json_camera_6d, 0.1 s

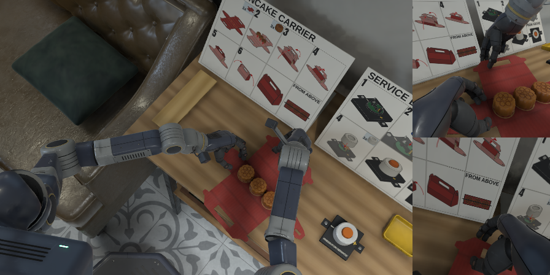R 223 20 1324, -32 18 93, 76 -54 37, 37, tips 15 21 124, 24 73 126, 6 73 125, -10 40 66, -21 39 60. L 88 69 1344, 42 64 64, -75 64 -15, 32, tips 15 -23 124, 24 -70 125, 7 -71 125, -10 -40 66, -22 -40 60. Base. Camera 1291, 1 -37 -93
{"right": {"position": [0.223, 0.020, 1.324], "rotation": [-0.564, -0.825, -0.039, 0.759, -0.537, 0.368], "gripper": 0.037, "thumb": [0.015, 0.021, 0.124], "index": [0.024, 0.073, 0.126], "middle": [0.006, 0.073, 0.125], "ring": [-0.010, 0.040, 0.066], "little": [-0.021, 0.039, 0.060]}, "left": {"position": [0.088, 0.069, 1.344], "rotation": [0.505, 0.417, -0.756, -0.751, 0.643, -0.147], "gripper": 0.032, "thumb": [0.015, -0.023, 0.124], "index": [0.024, -0.070, 0.125], "middle": [0.007, -0.071, 0.125], "ring": [-0.010, -0.040, 0.066], "little": [-0.022, -0.040, 0.060]}, "base": [0.000, 0.000, 0.000]}

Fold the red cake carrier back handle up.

{"right": {"position": [0.216, 0.027, 1.324], "rotation": [-0.564, -0.825, -0.037, 0.760, -0.536, 0.366], "gripper": 0.038, "thumb": [0.015, 0.020, 0.124], "index": [0.024, 0.074, 0.125], "middle": [0.006, 0.073, 0.125], "ring": [-0.010, 0.041, 0.067], "little": [-0.021, 0.039, 0.060]}, "left": {"position": [0.088, 0.073, 1.351], "rotation": [0.507, 0.423, -0.751, -0.752, 0.642, -0.146], "gripper": 0.036, "thumb": [0.007, -0.020, 0.124], "index": [0.024, -0.071, 0.125], "middle": [0.007, -0.071, 0.125], "ring": [-0.010, -0.040, 0.066], "little": [-0.021, -0.040, 0.060]}, "base": [0.000, 0.000, 0.000]}
